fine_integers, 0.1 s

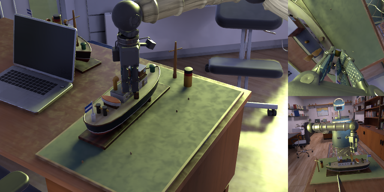R 682 255 935, 0 0 -100, -83 56 0, 16. Camera -207 948 1657, 63 -53 -56, -65 -76 -2
68182,25513,93530,-14803,27708,-87,1599

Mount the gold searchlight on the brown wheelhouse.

71310,22313,95658,-18294,25539,-76,117
